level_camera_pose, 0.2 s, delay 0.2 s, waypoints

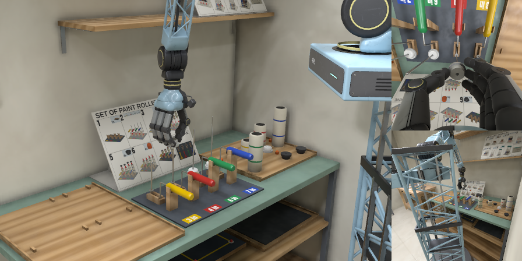R -73 548 1564, 0 100 -4, -70 -3 -71, 32, tips 0 -28 176, 30 24 178, 0 28 178, -30 24 178. Base. Camera 750, 0 32 95, 100 -1 0
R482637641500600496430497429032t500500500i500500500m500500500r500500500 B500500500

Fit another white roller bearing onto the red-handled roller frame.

R483637640500600494430496429017t500502500m500497499
